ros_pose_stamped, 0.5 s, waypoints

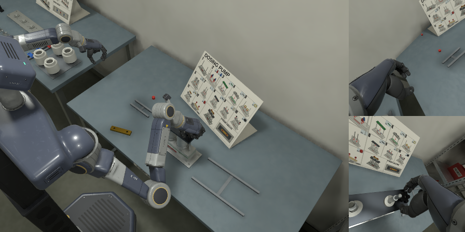R 504 -324 1059, 0 0 -100, 79 -62 0, 42, tips 14 18 124, 24 75 125, 6 76 125, -10 41 65, -22 39 59. L 521 302 1108, 0 0 -100, -98 19 0, 32, tips 15 -23 124, 23 -70 125, 6 -71 125, -10 -40 66, -21 -39 59. Base. Camera -73 -745 2123, 45 40 -79, 66 -75 0
right_pose: {position: {x: 0.5037, y: -0.3237, z: 1.0592}, orientation: {x: 0.899, y: 0.437, z: 0.000, w: 0.002}}
right_gripper: {position: 0.0423}
right_thumb: {thumb_x: 0.0144, thumb_y: 0.0183, thumb_z: 0.1239}
right_index: {index_x: 0.0237, index_y: 0.0755, index_z: 0.1254}
right_middle: {middle_x: 0.0065, middle_y: 0.0756, middle_z: 0.1254}
right_ring: {ring_x: -0.0098, ring_y: 0.0406, ring_z: 0.0646}
right_little: {little_x: -0.0217, little_y: 0.0393, little_z: 0.0587}
left_pose: {position: {x: 0.5205, y: 0.3023, z: 1.1079}, orientation: {x: -0.638, y: 0.770, z: 0.001, w: 0.001}}
left_gripper: {position: 0.0323}
left_thumb: {thumb_x: 0.0148, thumb_y: -0.0232, thumb_z: 0.1245}
left_index: {index_x: 0.0234, index_y: -0.0703, index_z: 0.1250}
left_middle: {middle_x: 0.0063, middle_y: -0.0707, middle_z: 0.1250}
left_ring: {ring_x: -0.0096, ring_y: -0.0404, ring_z: 0.0657}
left_little: {little_x: -0.0211, little_y: -0.0387, little_z: 0.0593}
base: {forward: 0.0000, left: 0.0000, turn_left: 0.000}

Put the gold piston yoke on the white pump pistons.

right_pose: {position: {x: 0.5037, y: -0.3238, z: 1.0845}, orientation: {x: 0.899, y: 0.438, z: -0.001, w: 0.002}}
right_gripper: {position: 0.0420}
right_thumb: {thumb_x: 0.0142, thumb_y: 0.0177, thumb_z: 0.1235}
right_index: {index_x: 0.0240, index_y: 0.0762, index_z: 0.1251}
right_middle: {middle_x: 0.0066, middle_y: 0.0770, middle_z: 0.1254}
right_ring: {ring_x: -0.0098, ring_y: 0.0404, ring_z: 0.0663}
right_little: {little_x: -0.0207, little_y: 0.0391, little_z: 0.0600}
left_pose: {position: {x: 0.5206, y: 0.3027, z: 1.1077}, orientation: {x: -0.640, y: 0.768, z: 0.001, w: 0.000}}
left_gripper: {position: 0.0326}
left_thumb: {thumb_x: 0.0154, thumb_y: -0.0228, thumb_z: 0.1238}
left_index: {index_x: 0.0234, index_y: -0.0694, index_z: 0.1249}
left_middle: {middle_x: 0.0063, middle_y: -0.0707, middle_z: 0.1249}
left_ring: {ring_x: -0.0096, ring_y: -0.0405, ring_z: 0.0656}
left_little: {little_x: -0.0209, little_y: -0.0387, little_z: 0.0593}
base: {forward: -0.0001, left: 0.0001, turn_left: 0.000}
